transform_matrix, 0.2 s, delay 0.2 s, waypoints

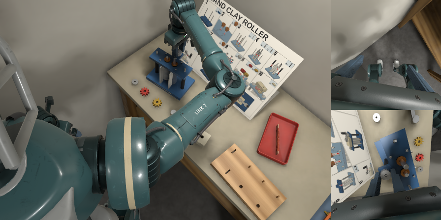R 538 -380 160, 0 0 -100, -65 76 0, 26. L 295 62 21, 17 -3 -99, -21 -98 -1, 110. Base. Camera -110 -255 981, 44 -6 -89, -8 -100 3
right matrix: -0.763 -0.646 -0.002 0.538 -0.646 0.763 -0.004 -0.380 0.004 -0.001 -1.000 0.160; gripper: 0.026
left matrix: 0.963 -0.210 0.169 0.295 -0.208 -0.978 -0.031 0.062 0.172 -0.006 -0.985 0.021; gripper: 0.110
base: 0.000 0.000 0.000

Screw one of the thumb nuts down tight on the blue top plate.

right matrix: -0.761 -0.648 -0.002 0.538 -0.648 0.761 -0.004 -0.380 0.004 -0.002 -1.000 0.160; gripper: 0.023
left matrix: 0.963 -0.210 0.170 0.295 -0.208 -0.978 -0.030 0.062 0.172 -0.006 -0.985 0.021
